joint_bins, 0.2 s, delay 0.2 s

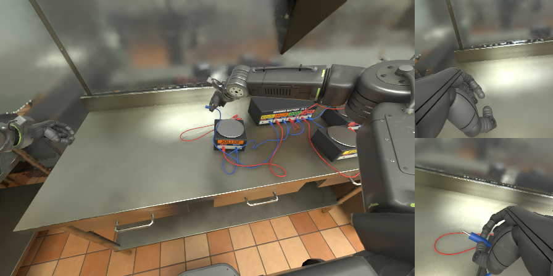R joints 110 38 -115 91 77 -44 89, 639 -115 214, 6 46 -89, 96 -26 -7, 1, tips 15 29 90, 17 46 92, 6 38 53, -9 36 47, -18 35 42. L joints 111 80 -113 103 85 -38 56, 561 362 208, 20 -51 -84, -94 -34 -2, 8, tips 15 -25 90, 15 -54 91, 6 -36 62, -8 -34 55, -18 -33 50. Torso joints 790. Base. Head -10 45. Camera 134 -13 562, 69 -12 -71, -17 -98 0

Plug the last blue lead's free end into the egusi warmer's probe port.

131 143 126 122 127 119 129 0 128 128 128 128 128 128 128 128 128 128 128 128 128 128 128 128 128 128 128 128 128 128 26 128 128 128 128 128 128 128 128 128 128 128 128 128 128 128 128 128 128 128 128 128
